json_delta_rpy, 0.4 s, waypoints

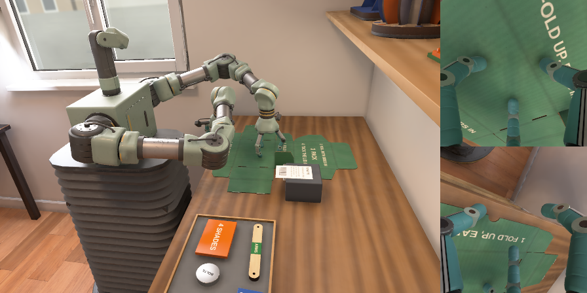R 329 211 53, -24 35 -91, 10 94 33, 84, tips 0 -50 147, 43 25 147, -43 25 147. L 540 198 17, 0 0 -100, 100 -1 0, 80, tips 0 48 147, 43 -24 146, -41 -24 146. Base. Camera 596 -934 622, -19 87 -46, 98 18 -7

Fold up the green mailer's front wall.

{"right": {"position": {"x": 1.9, "y": 0.5, "z": -11.5}, "rotation": {"roll": 0.0, "pitch": 0.1, "yaw": 0.0}, "thumb": {"thumb_x": 0.0, "thumb_y": -0.3, "thumb_z": 0.0}, "index": {"index_x": 0.4, "index_y": 0.1, "index_z": 0.0}, "middle": {"middle_x": -0.4, "middle_y": 0.1, "middle_z": 0.0}}, "left": {"position": {"x": -0.4, "y": 1.5, "z": -17.4}, "rotation": {"roll": 0.1, "pitch": 0.1, "yaw": 0.0}, "grip": 0.56, "thumb": {"thumb_x": 0.0, "thumb_y": 0.3, "thumb_z": 0.2}, "index": {"index_x": -3.8, "index_y": 0.3, "index_z": 1.6}, "middle": {"middle_x": -2.0, "middle_y": 1.2, "middle_z": 1.5}}}
